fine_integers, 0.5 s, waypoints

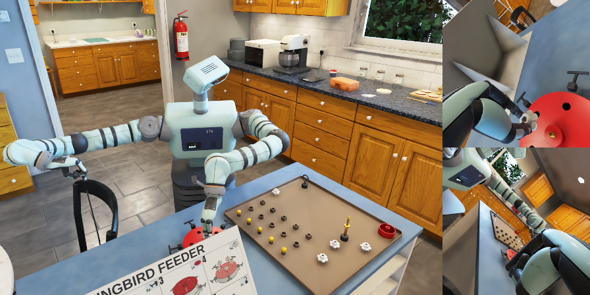R 480 -411 201, 0 43 -91, -1 91 43, 0, tips 18 37 67, 15 40 105, 5 37 63. L 666 -3 99, 0 1 -100, -97 26 0, 4, tips 13 -27 105, 14 -50 106, 6 -38 55. Base. Camera 1383 -22 752, -89 8 -45, 9 100 -1
48042,-41148,20052,110,-30635,-6835,0,1764,3687,6746,1477,4021,10460,489,3656,6289,66551,-304,9919,-19073,24904,79,448,1339,-2682,10475,1357,-5019,10602,567,-3761,5458,0,0,0

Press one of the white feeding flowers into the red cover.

48053,-41152,20057,105,-30634,-6839,0,1816,3720,6724,1481,4002,10453,491,3657,6279,65281,-5762,7687,-17950,25743,-51,0,1435,-3414,10309,1459,-4223,10391,567,-3682,5529,2,-2,-2
